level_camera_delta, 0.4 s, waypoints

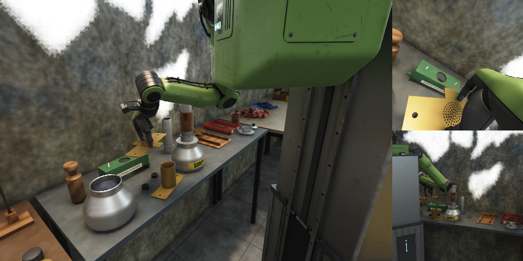R -178 270 650, 12 99 8, -59 0 80, 35, tips 16 13 125, 15 82 126, 6 45 62, -10 43 56. Base. Camera 480, -1 34 94, 100 2 0

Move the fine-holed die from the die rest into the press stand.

R384548592503528513485t501527495i503471495m500500500r500500500 B500500500
